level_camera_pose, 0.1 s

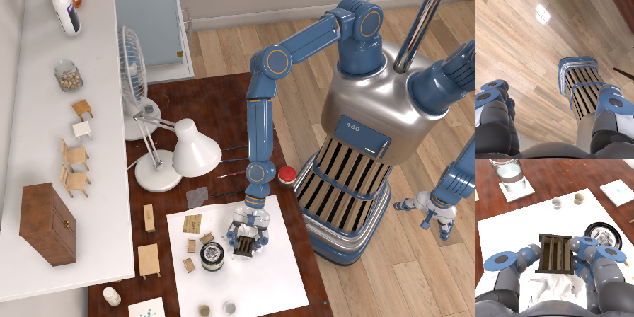R 60 1186 474, -17 68 -71, -97 0 23, 36, tips 0 -29 115, 15 28 117, -16 31 117. L 558 1081 509, 0 100 0, -83 0 55, 115, tips 0 72 116, 15 -71 117, -15 -71 117. Camera 1292, 2 84 54, 100 -3 0
R515796368483568429403500523036t500500500i500500500m500500500 L640770377500600500417500555115t500500500i500500500m500500500

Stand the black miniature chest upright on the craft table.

R513793382487568428402500518022t500504498i500496499m501494498
